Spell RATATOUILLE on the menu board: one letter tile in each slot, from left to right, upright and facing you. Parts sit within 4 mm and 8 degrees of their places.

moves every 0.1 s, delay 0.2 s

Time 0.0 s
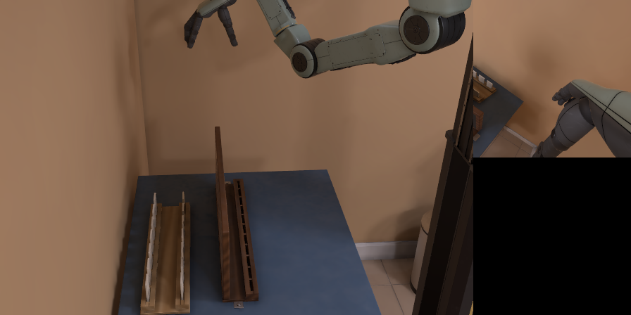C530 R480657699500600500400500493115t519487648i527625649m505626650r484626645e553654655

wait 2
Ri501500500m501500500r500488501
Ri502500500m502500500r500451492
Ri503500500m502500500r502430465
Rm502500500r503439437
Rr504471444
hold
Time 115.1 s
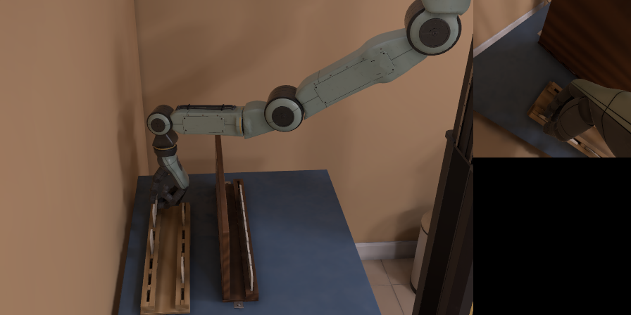C530 R442749614445583489583556501006t519541649i531566650m508567650r486548579e531668600

R502482500i499494498m499495498r500500496
R499473500t501507498
R496466501499497502500i499495498m499495498r500500497
R497462505499489505500r500501497
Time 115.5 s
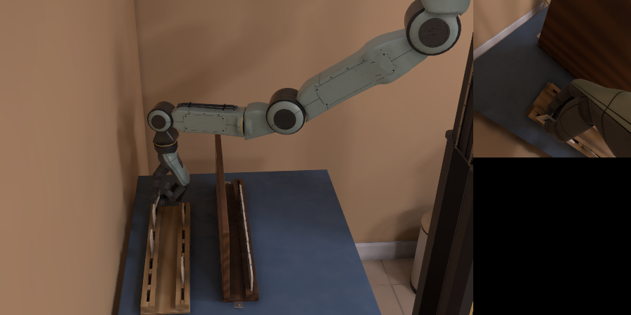C530 R442743614445582489583556501001t520545647i531565650m508566649r486548574e533670600

R500462509499481508500r500501497
R505466512499475510500t501507498r500501497
R511471514499471511500
R515474514501469512500r500501498
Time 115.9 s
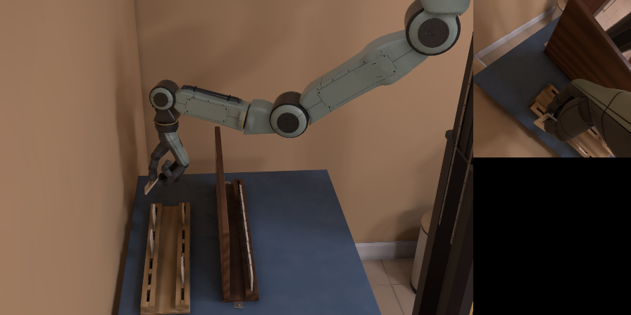C530 R441726616441577476576563517001t520545648i531565649m508565649r486549571e537675603

R517476514503470512500
R519477512505470512500
R520477512506471513500t500507498r500502499
R522478511507472513500
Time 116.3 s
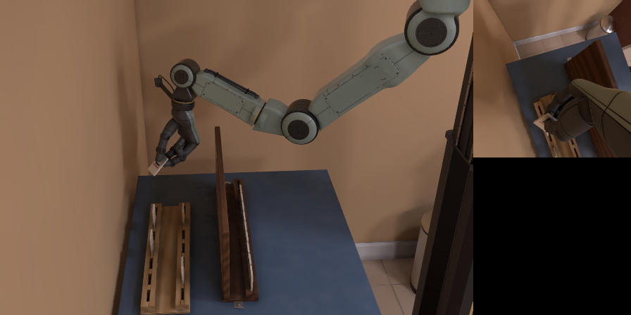C530 R449714622445568451548573548001t520545648i531565649m508565649r486550569e547682607

R523478511509472514500
R525477511511473514500
R526477510512474513500
R527477509513474513500
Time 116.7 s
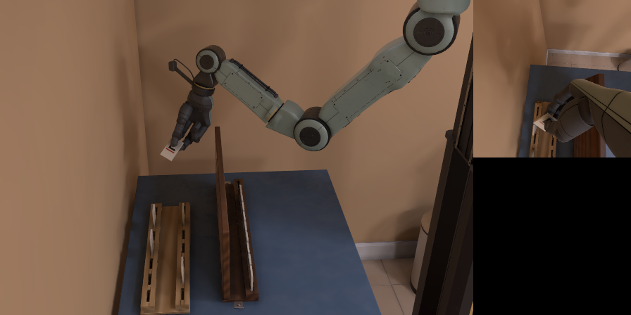C530 R459704626456565438507571570001t519545648i531564649m508565649r486552568e556689610

R528478509514474513500
R529480508515475512500
R530481508517476512500
R531483507518476511500
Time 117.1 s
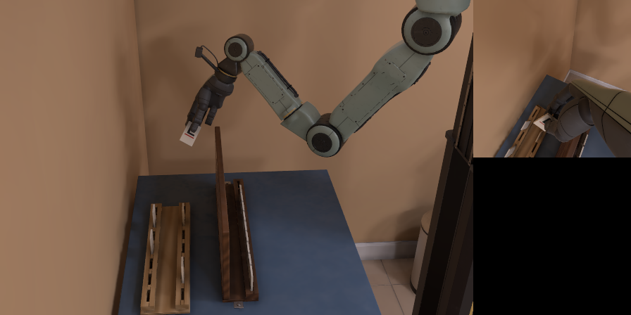C530 R472694630467571437464552577001t519545648i531564649m508565649r486552568e565694611

R531486507519477510500
R531491507520477510500
R531497507521477508500
R530507506521478506500
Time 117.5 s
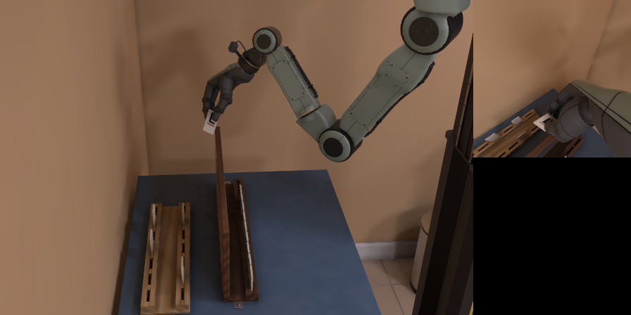C530 R486687634475583450431521569001t519545648i531564649m508565649r486552568e575699611

R528517505522478505500
R525529505522478503500
R522540505521478501500
R518549503520478500500
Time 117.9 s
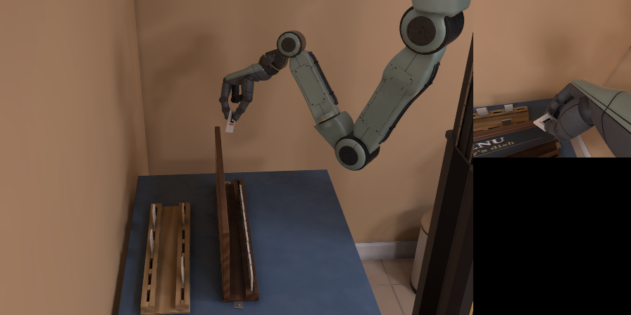C530 R499693638480594472410494544001t519545648i531564649m508565649r486552568e588704605

R515555502519480500500
R509559501517482499500
R503560499515484499500
R497554497511488499500
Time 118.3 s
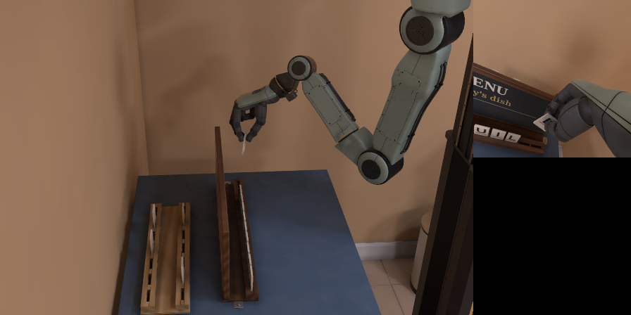C530 R507715641485599496402485510001t519545648i531564649m508565649r486552568e602708595

R492544495506493499500
R491533495503497500500
R493523496
R496513497
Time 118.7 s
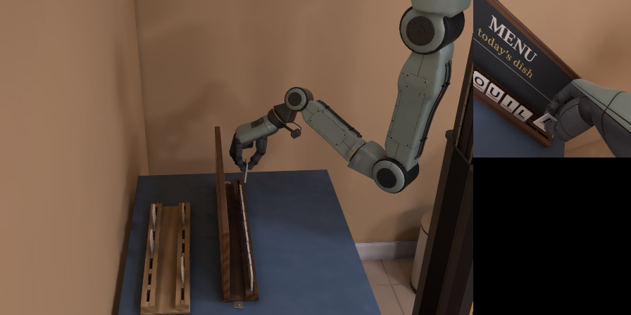C530 R505738640486599507401487492001t519545648i531564649m508565649r486552568e607709590

R499505498
hold
hold
R499500501
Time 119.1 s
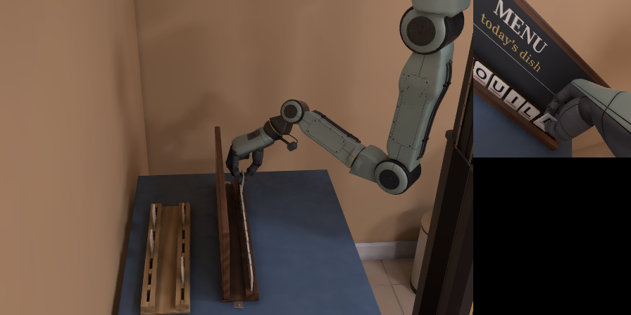C530 R504743639486599508401486492001t519545648i531564649m508565649r486552568e607709589

R498501501499502500500
R497502501499503500500
R498502500
hold
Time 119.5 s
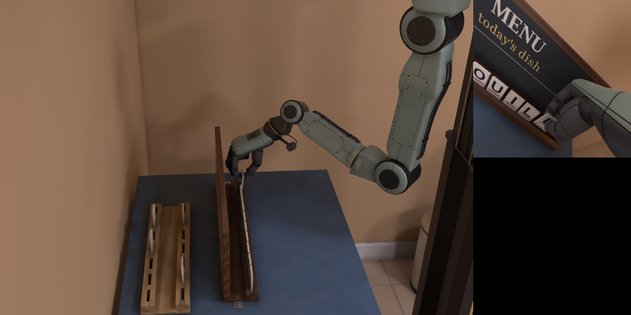C530 R503743639486599507401486494001t519545648i531564649m508565649r486552568e607709589

R500502500
R500503500
R500505500
R500506500
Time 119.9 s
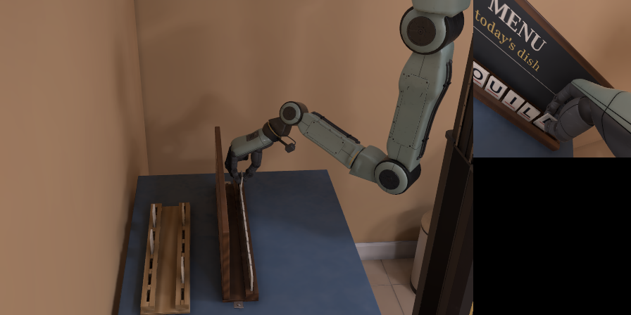C530 R503744639486599507401486495001t519545648i531564649m508565649r486552568e607709589

R499507500
R498508500
R497508499t499506499
R497506499
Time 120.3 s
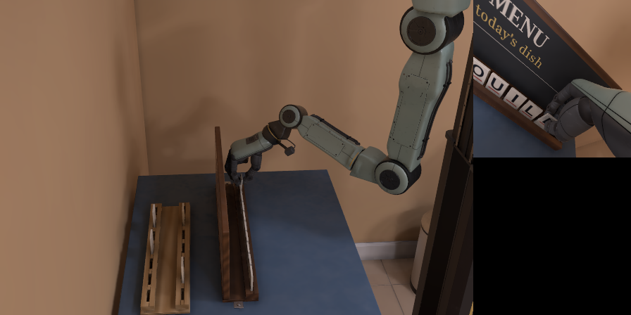C530 R502748639486599507401486495001t519545648i531564649m508565649r486552568e607709589

R499503500
R500501500
hold
hold
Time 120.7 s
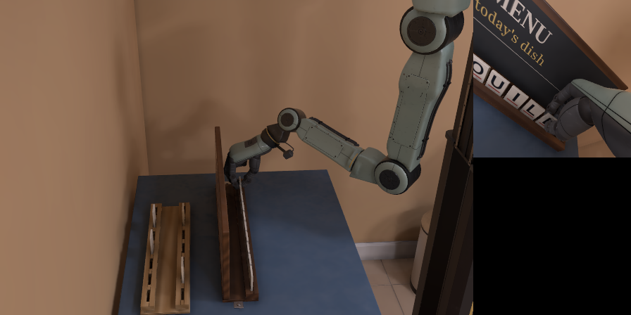C530 R502749639486599507401486495001t518545648i531564649m508565649r486552568e607709589

R501500500t500503499i500498500m500498499
R501499500t501500500i500500501m500499500
R501499500500500501500t500499500i500501500m500501500
hold
R500500500500500501500t500499500i500501499m500501500
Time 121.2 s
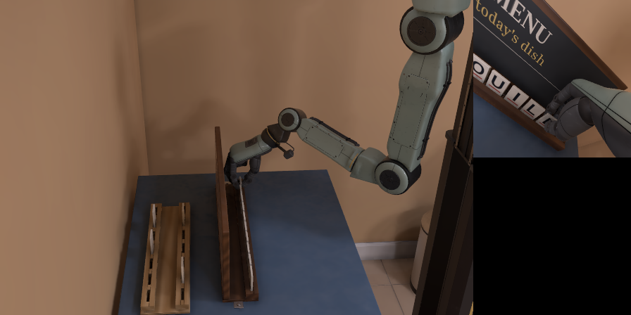C530 R502749639486599507401486495003t519544648i531565650m508566650r486552568e607709589

R500500500t500499500i500502500m500502500
R500500500500500501500t500495500i500505500m500505500r500500501
R500498500t500492500i500510500m500510500r500498505
R501493500500500501500t501491500i500511500m500511500r500499506
